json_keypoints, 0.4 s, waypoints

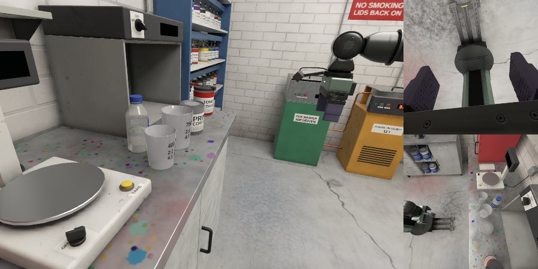R 622 -78 173, 0 0 -100, 0 -100 0, 94. Base. Camera 809 618 343, 25 -88 -40, -96 -29 5
{"arm": {"points": [621.6, -77.7, 293.0, 621.5, -20.7, 173.0, 621.5, -134.7, 173.0]}, "base": [0.0, 0.0, 0.000]}

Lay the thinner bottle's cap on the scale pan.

{"arm": {"points": [621.5, -77.7, 337.0, 621.4, -20.8, 217.0, 621.4, -134.8, 217.0]}}
